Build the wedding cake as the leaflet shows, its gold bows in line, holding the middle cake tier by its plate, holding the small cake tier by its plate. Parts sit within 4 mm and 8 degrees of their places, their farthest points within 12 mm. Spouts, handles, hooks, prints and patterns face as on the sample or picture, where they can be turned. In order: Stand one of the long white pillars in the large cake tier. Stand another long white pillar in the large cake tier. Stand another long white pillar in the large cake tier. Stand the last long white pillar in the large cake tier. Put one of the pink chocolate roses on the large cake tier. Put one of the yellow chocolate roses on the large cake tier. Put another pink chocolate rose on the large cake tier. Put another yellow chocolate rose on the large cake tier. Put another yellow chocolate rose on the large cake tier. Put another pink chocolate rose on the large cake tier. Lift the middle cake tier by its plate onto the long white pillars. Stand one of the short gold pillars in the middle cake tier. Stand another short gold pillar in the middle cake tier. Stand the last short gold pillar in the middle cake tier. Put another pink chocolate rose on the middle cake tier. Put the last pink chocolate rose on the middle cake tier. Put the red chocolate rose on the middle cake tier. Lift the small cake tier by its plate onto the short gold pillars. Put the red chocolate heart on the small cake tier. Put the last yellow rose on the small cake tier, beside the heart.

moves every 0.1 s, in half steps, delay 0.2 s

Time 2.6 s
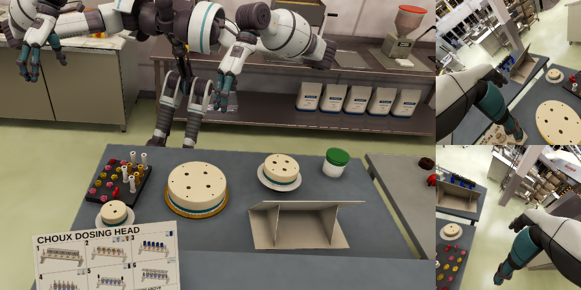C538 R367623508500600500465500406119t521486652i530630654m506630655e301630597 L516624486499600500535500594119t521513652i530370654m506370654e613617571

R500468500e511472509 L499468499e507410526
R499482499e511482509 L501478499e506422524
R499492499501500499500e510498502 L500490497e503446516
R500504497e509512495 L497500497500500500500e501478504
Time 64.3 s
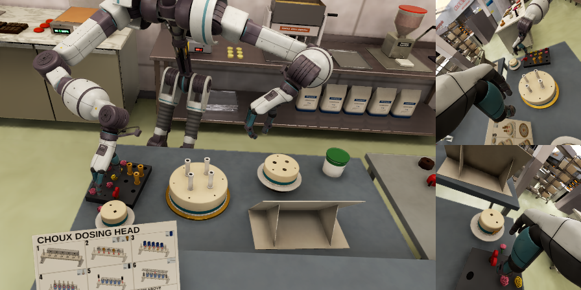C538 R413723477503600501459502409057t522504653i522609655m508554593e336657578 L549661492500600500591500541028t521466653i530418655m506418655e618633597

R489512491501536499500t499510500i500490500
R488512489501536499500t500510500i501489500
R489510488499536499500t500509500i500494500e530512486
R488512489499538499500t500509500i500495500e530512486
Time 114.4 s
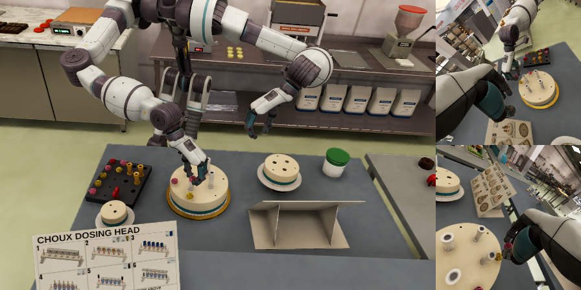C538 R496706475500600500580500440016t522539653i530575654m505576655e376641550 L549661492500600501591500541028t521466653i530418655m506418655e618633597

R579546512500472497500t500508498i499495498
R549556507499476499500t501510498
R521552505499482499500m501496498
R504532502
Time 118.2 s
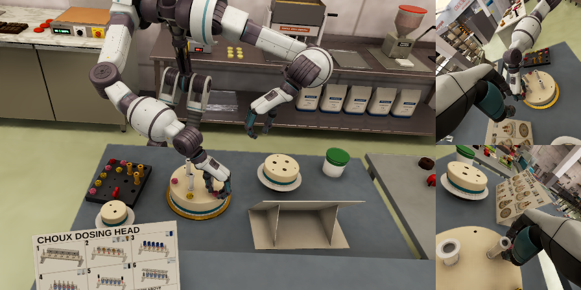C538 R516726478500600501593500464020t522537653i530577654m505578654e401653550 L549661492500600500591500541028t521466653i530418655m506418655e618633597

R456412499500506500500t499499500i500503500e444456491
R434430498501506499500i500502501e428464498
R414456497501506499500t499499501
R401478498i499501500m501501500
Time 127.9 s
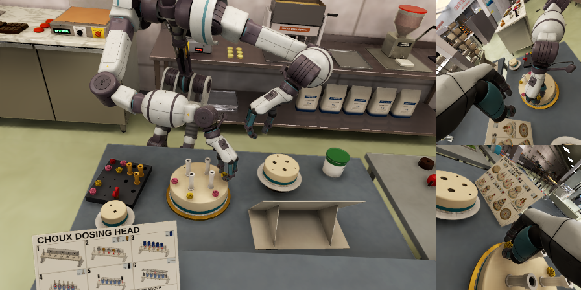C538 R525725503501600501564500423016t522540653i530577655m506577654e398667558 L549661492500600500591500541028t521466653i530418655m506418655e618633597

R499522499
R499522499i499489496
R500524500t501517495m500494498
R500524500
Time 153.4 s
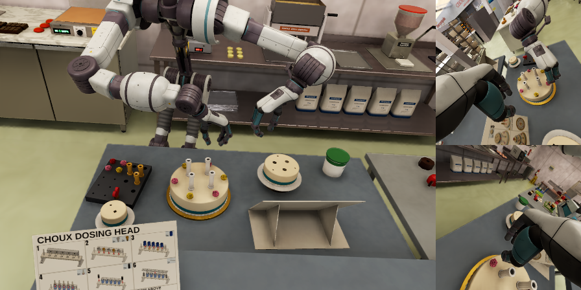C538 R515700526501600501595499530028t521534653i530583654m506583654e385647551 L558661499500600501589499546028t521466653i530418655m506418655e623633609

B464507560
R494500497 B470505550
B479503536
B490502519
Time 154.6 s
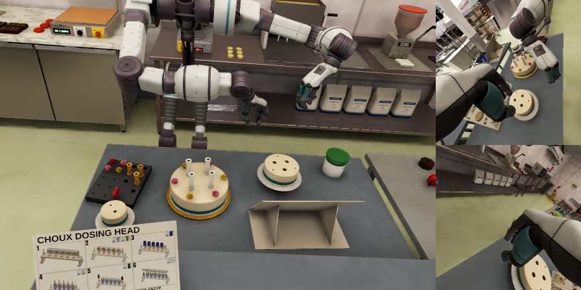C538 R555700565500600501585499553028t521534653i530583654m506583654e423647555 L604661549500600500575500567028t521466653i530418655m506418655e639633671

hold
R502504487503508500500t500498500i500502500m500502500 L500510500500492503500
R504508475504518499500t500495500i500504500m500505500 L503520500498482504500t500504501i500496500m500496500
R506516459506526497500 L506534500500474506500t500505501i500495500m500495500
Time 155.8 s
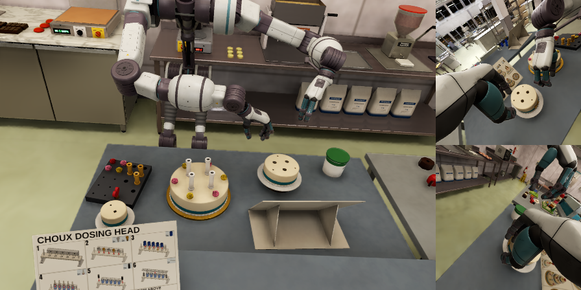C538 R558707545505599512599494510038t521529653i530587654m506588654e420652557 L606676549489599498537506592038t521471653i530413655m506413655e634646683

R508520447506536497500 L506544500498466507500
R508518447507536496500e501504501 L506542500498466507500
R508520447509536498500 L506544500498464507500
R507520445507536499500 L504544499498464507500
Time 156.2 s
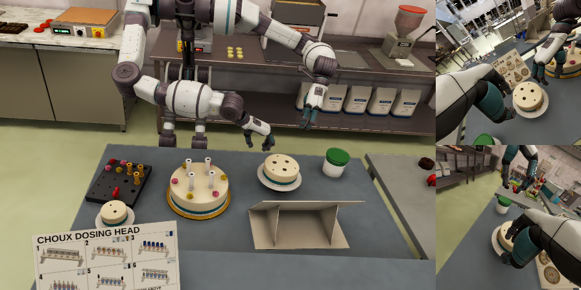C538 R560711534510598516598493484038t521529653i530587654m506588654e420655559 L606686548485599493511508599038t521471653i530413655m506413655e630651689

R508520447509536498500 L504544499498464507500
R508518447507536496500 L504544499498464507500
R507520448506536497500 L504546502498464507500
R506520446507534499500 L506544500498464507500
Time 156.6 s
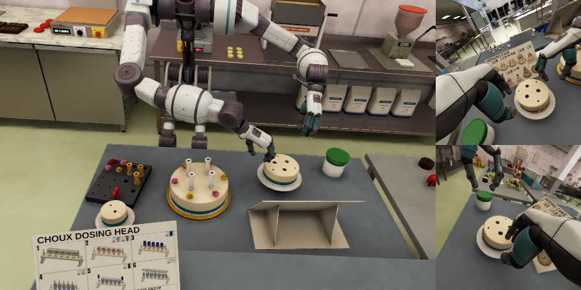C538 R562715522516597520591494458038t521529653i530587654m506588654e422656559 L607695548481597488484509598038t521471653i530413655m506413655e626658693

R508520447507534499500e520504504 L506544500500464508500e468548507
R508520447506536497500e522504504 L504544499500466508500
R508518449506536497500e524504505 L503544500500466506500
R506516456506530497500e521494500 L503542500500464506500
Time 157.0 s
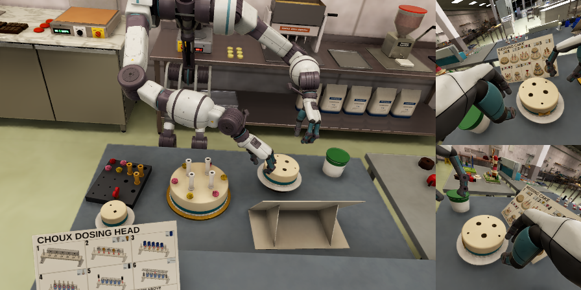C538 R564719511523595521577496436038t521529653i530587654m506588654e426658560 L608704548479596482458508590038t521471653i530413655m506413655e619669695

R506512468504522499500e517482492 L503544500498464507500
R502506482e509484492 L504546502498464507500
R502500496500504500500e502492496 L504542502501466507500
L503534500500470506500
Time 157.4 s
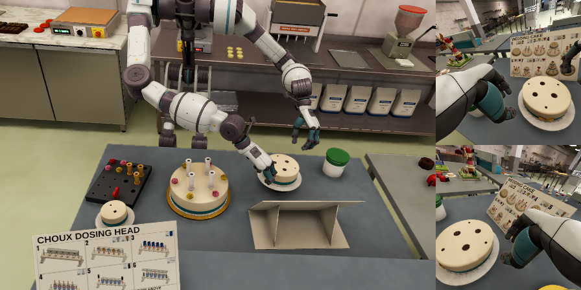C538 R565723501529594521561499421038t521529653i530587654m506588654e431657560 L609714547479595476435505576038t521471653i530413655m506413655e610681695

R500500500 L501526499500478503500
L500516500501488501500
L501504499500496500500
hold
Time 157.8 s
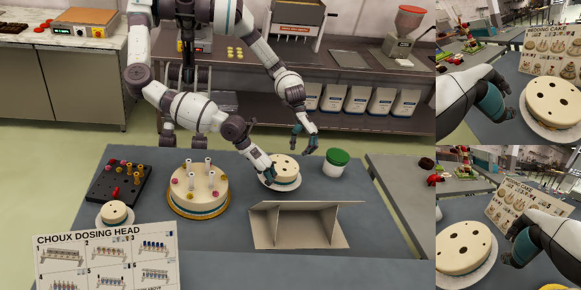C538 R565723501529594520560499420038t521529653i530587654m506588654e431656560 L610721547480594471420501560038t521471653i530413655m506413655e600691693

hold
R501526501 L497526500
R503554503 L496554498
R504582504 L497582497
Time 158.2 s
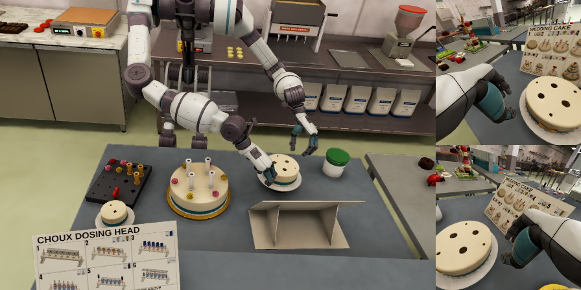C538 R565723501529594520560499420038t521529653i530587654m506588654e431656560 L610722547480594471419501559038t521471653i530413655m506413655e599692693

R506586503e526534523 L497588494e473522503
R504578504e523528520 L496578496
R504554504e519520515 L494554497
R509528510 L489526491
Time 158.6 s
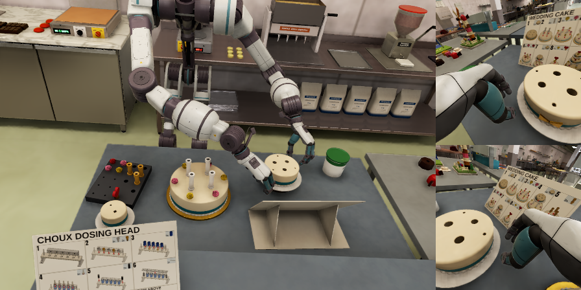C538 R566738502529594521560499420038t521529653i530587654m506588654e436663564 L609737546480594471419501559038t521471653i530413655m506413655e594696693

R515508516 L482508484
R520500519 L480500481
R520500519 L481500482
R512500513 L489500488
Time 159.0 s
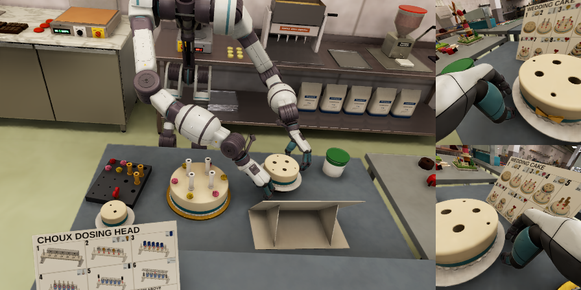C538 R568745504529594520560499420038t521529653i530587654m506588654e439666566 L607744544480594471419501559038t521471653i530413655m506413655e591699691

Rt502500501
Rt503500501i500500501
Rt504500501 Lt504501501
Rt504502500m500499500 Lt503498501i501504500m500502500
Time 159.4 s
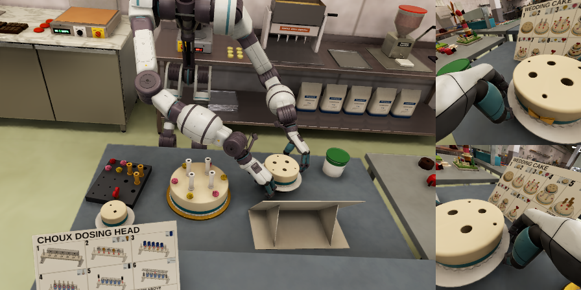C538 R570746505529594520559499420039t519528653i529588654m506588654e440666567 L605744542480594471419501559038t519471653i529412655m506413655e590701689

R508498506t503504500i501495499m500497500 L494498497t503497500i500503500m500501500
R508496506i501496499m500499500 L494496497t503495499i500504499m500502499
R510492508 L496492496t503495499i501505499
R508486509t503504500 L496486496m500501500
R507474507i501496500 L496474496
R507458507 L494460497
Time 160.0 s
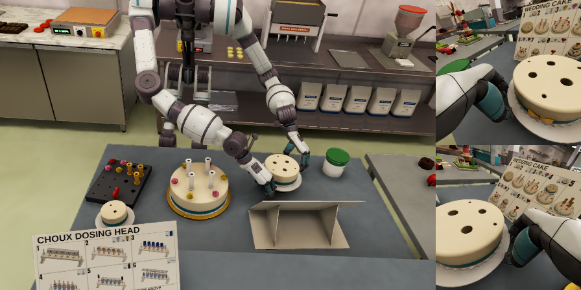C538 R570745505529594520559499419037t518530653i529588655m506586654e440666567 L605744542480594471419501558034t518469653i529413655m506415654e590701689

R508440506 L494442497
R507426507e484468479 L493428498
R507416507e484460477 L494418497
R507414507e486462478 L494414497e536476486
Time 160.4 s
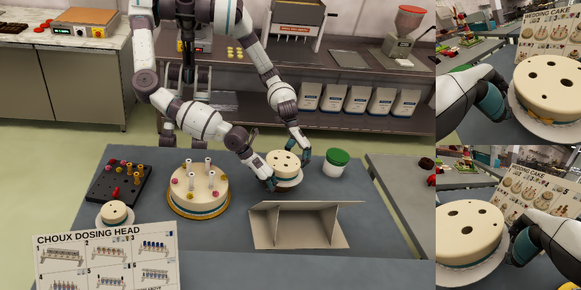C538 R570737505529594520559499419037t517530653i529588655m506586654e437664565 L605736542481594471419501558034t518469653i529413655m506415654e592700689

R508414506e487464480 L494414497
R508416509e490464480 L494414497
R507414507e491462481 L494416497
R507418507e494462484 L494420497
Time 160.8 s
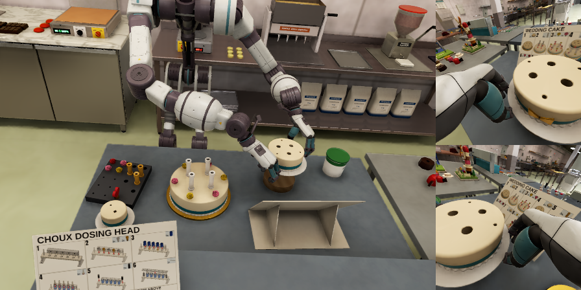C538 R570721505529594520559499419036t517530653i529588655m506586654e433657561 L605719542481594471419501558034t518468653i529413655m506415654e598696687

R508434509 L494434497
R508450509 L496450496
R508472509 L494472497
hold
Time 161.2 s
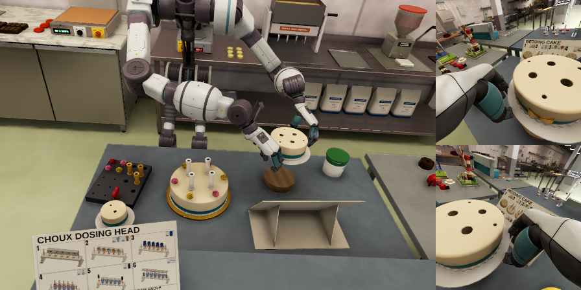C538 R570707505529594520559499419036t517530653i529588655m506586654e431650557 L605705542481594471419501558034t518468653i529413655m506415654e603692683

hold
R490492504 L478494493
R469492498 L457494488
R445494490e449496495 L432494481
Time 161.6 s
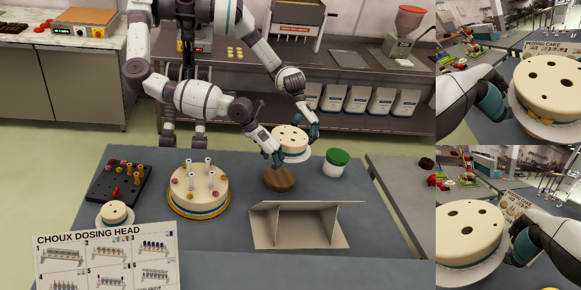C538 R570705505529594520559499419036t517530653i529588655m506586654e431649557 L605704541481594471419501558034t518468653i529413655m506415654e604691682

R430496485e437496495 L416494476
R423496483e431496498 L409496474
R421496485500496500500e429498499 L409496474500500500500
R420494483e431496501 L408494473
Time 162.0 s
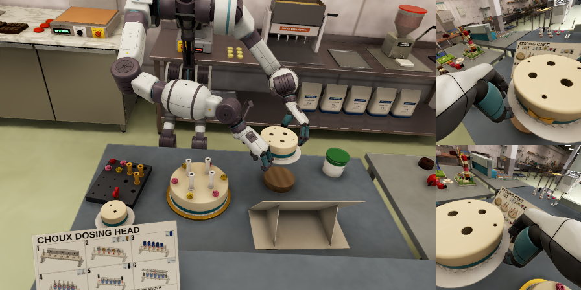C538 R557705501529594520559499419036t517530653i529588655m506586654e421649556 L591704538481594471419501558034t518468653i529413655m506415654e601694677

R420494483e433496504 L406496474
R422494482e435494505 L406496474
R422494482e436496507 L406496474
R420496483500496500500e439496510 L406496474
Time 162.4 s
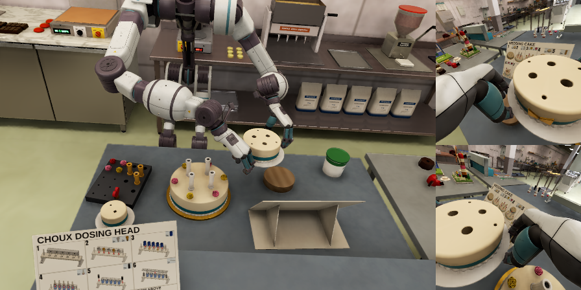C538 R538706496528594520560499420036t517530653i529588655m506586654e405649556 L573704533481594471418501557034t518468653i529413655m506415654e596700666

R420494483e440492511 L408496473500500500500
R422494482e441492513 L408496473
R422496482e444496513 L406498474
R422494482e445494514 L406496474
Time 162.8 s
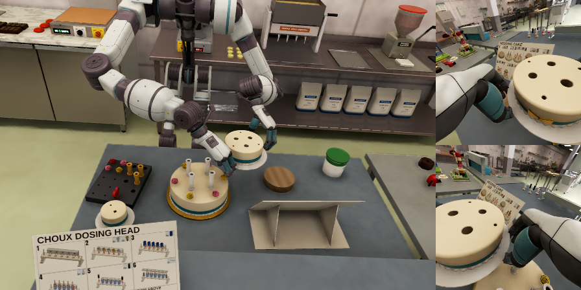C538 R520706491528594520560499420036t517530653i529588655m506586654e392648559 L555705528481594471418501557034t518468653i529413655m506415654e588705654

R420492483e447494516 L408494473
R420494483499496499500e450494516 L408496473
R422498482e452496516 L408500475500500500500
R424502482e458498516 L409500474
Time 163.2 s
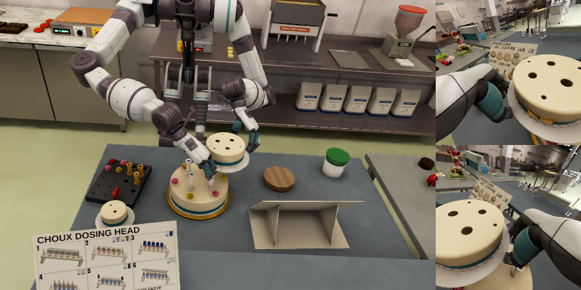C538 R502706485528594520560499420036t517530653i529588655m506586654e379647562 L536705522481594471418501557034t518468653i529413655m506415654e578710642

R427504485e464500517 L413502476
R444504489e472500514 L432504481
R463504495 L451506488
R487500501500496500500 L474504492
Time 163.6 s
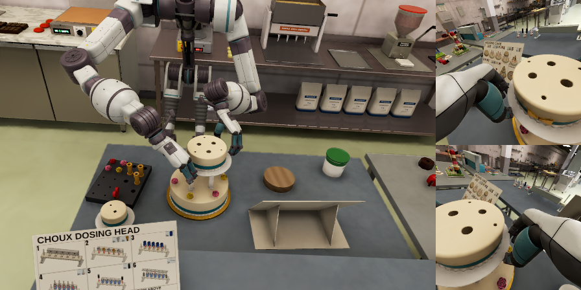C538 R485708480529594520561498421036t517530653i529588655m506586654e370647566 L519706518482594471417501556034t518468653i529413655m506415654e565713632

hold
R508494506500498500500
hold
hold
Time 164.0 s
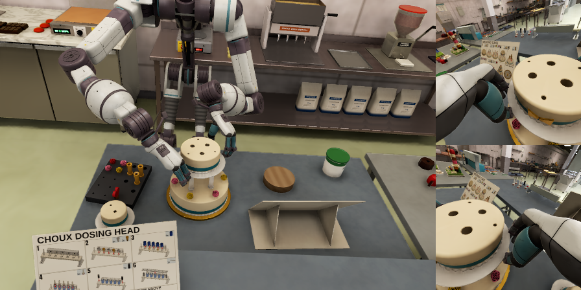C538 R481709479529594521562499421036t517530653i529588655m506586654e367648567 L515708516482594471417501556034t518468653i529413655m506415654e561714630

R508502506 L496502498
R510510505500496500500 L496512498499500501500
R511514506 L496516498
R511510506 L496512498
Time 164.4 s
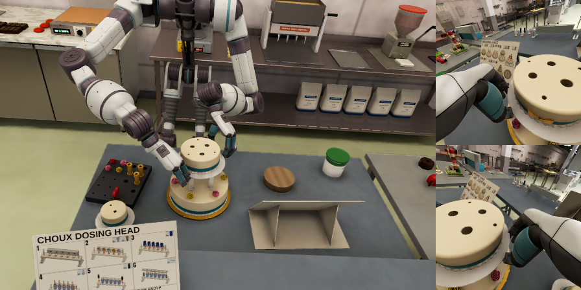C538 R481710479528594521562499421036t517530653i529588655m506586654e367648567 L515709516481594471417501556034t518468653i529413655m506415654e561714630

R510510508 L497510497
R508510509499500499500 L497512497
R507510507500502500500 L500512497500504500500
R505508506 L501510499500506500500
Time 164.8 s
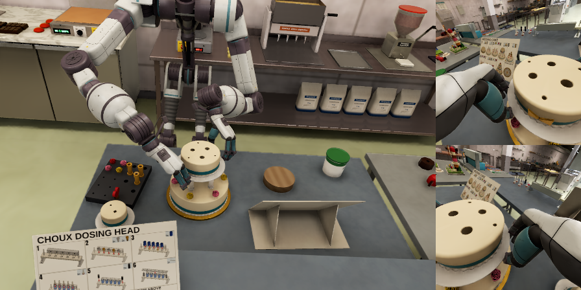C538 R481714479528594521562499421036t517530653i529588655m506586654e369650567 L515712516481594470417501555034t517468653i529413655m506415654e561715633

R505502506
L499502499
hold
R507500505
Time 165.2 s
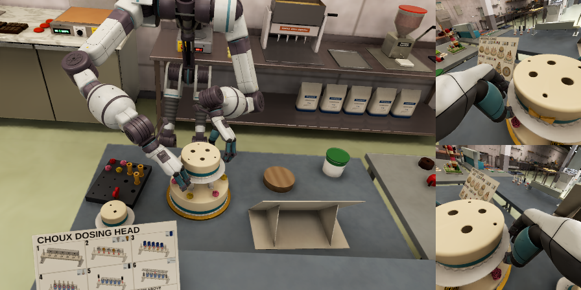C538 R481716479529593521561499421036t518531653i529588655m506586654e369651568 L515714516480594471418501557032t519467653i530414655m506415654e562715634

Rt504503499i500495499m500499500 L499500499
R503498500t504502499i500496499 L501500501t502500500i500502500
R496498496t503499500i501498499m500501500 L507500507t502502501i500499500m500499500
R487498485t503497501i501500500 L516498518t502504501m500498500e521498514
R477494475i500502500 L526496525i500498500e529496523
R473484470 L528486528e529494523
